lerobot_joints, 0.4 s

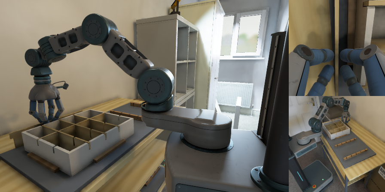R joints 12 -12 40 74 -1 66 -116, 694 -34 934, 0 0 -100, -44 90 0, 23, tips 0 -20 158, 21 0 158, 0 21 158, -21 0 158. Torso joints 592. Base. Camera 128 502 1189, 24 -94 -23, -97 -25 -1
{"j1.pos": 12.2, "j2.pos": -12.1, "j3.pos": 40.0, "j4.pos": 74.4, "j5.pos": -0.6, "j6.pos": 65.6, "j7.pos": -115.9, "grip.pos": 14, "thumb_x.pos": 0.0, "thumb_y.pos": -20.4, "thumb_z.pos": 158.0, "index_x.pos": 20.6, "index_y.pos": 0.0, "index_z.pos": 157.9, "middle_x.pos": 0.0, "middle_y.pos": 21.4, "middle_z.pos": 157.6, "ring_x.pos": -20.7, "ring_y.pos": 0.0, "ring_z.pos": 157.7, "t1.pos": 591.6, "forward.pos": 0.0, "left.pos": 0.0, "turn_left.pos": 0.0}

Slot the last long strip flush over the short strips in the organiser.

{"j1.pos": 12.3, "j2.pos": -12.2, "j3.pos": 40.6, "j4.pos": 75.1, "j5.pos": -0.7, "j6.pos": 64.3, "j7.pos": -115.8, "grip.pos": 0, "thumb_x.pos": 0.0, "thumb_y.pos": -10.4, "thumb_z.pos": 158.1, "index_x.pos": 11.0, "index_y.pos": 0.0, "index_z.pos": 158.0, "middle_x.pos": 0.0, "middle_y.pos": 13.4, "middle_z.pos": 157.6, "ring_x.pos": -11.0, "ring_y.pos": 0.0, "ring_z.pos": 157.8, "t1.pos": 591.7, "forward.pos": 0.0, "left.pos": 0.0, "turn_left.pos": 0.0}
